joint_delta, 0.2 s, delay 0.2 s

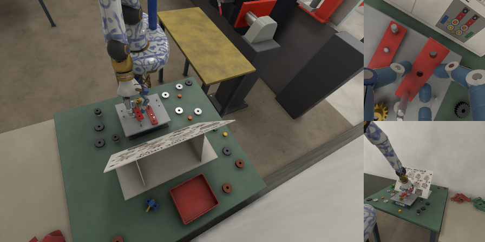R joints 38 20 18 129 24 8 45, 496 -128 103, 45 0 -89, -1 -100 0, 30, tips 0 -27 146, 18 12 144, -17 11 145. Torso joints 575. Base. Camera 914 -191 725, -42 31 -85, 42 90 12

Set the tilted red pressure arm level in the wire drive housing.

R243544253323333790699485t500511496i500491499m500492499 B500500500
